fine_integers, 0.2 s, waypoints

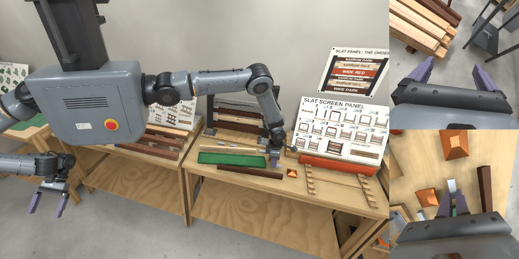R 96 -770 32, -4 -9 -100, -92 38 0, 14. L -190 273 131, -78 22 -59, 11 97 22, 94. Base. Camera -662 -333 840, 81 -1 -58, -4 -100 -4
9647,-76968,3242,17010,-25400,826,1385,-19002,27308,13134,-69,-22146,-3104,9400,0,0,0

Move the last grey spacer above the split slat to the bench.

9673,-77068,1697,16978,-25354,947,3385,-18999,27299,13133,-69,-22142,-3104,9400,21,12,-4
